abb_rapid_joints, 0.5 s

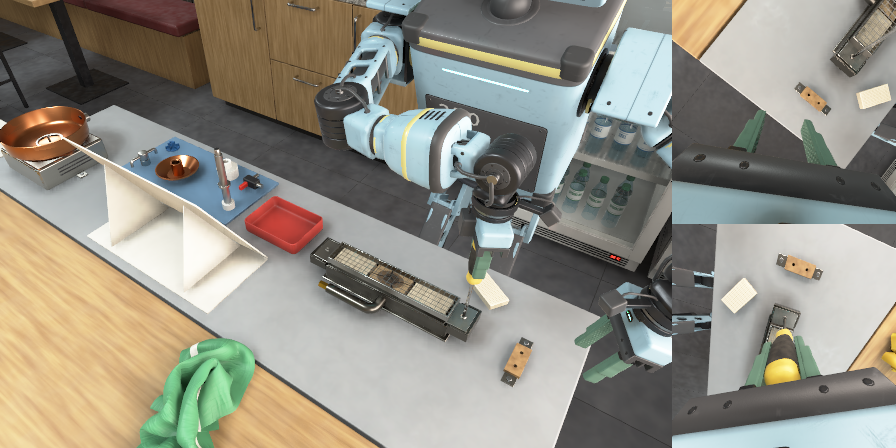R joints 108 -9 -83 80 84 -97 147, 412 135 196, 0 0 -100, 85 52 0, 29. L joints 50 61 -19 112 -99 91 -32, 458 344 153, 16 -34 -93, -90 -44 1, 51. Torso joints 439. Base. Camera 1013 268 802, -60 -44 -67, -58 82 -1
T_ROB_R: MoveAbsJ [107.8,-9.3,-82.8,80.1,83.9,-97.2,147.4], vmax, fine, tool0;
T_ROB_R: g_MoveTo 29.1;
T_ROB_L: MoveAbsJ [49.7,60.7,-18.7,112.0,-98.7,90.8,-31.5], vmax, fine, tool0;
T_ROB_L: g_MoveTo 50.5;
Set_torso [439.5];
Set_base [0.0,0.0,0.0];

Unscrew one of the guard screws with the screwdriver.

T_ROB_R: MoveAbsJ [109.4,-8.8,-85.0,80.2,86.0,-94.9,79.2], vmax, fine, tool0;
T_ROB_R: g_MoveTo 0.3;
T_ROB_L: MoveAbsJ [49.7,60.7,-18.6,112.0,-98.6,90.8,-31.5], vmax, fine, tool0;
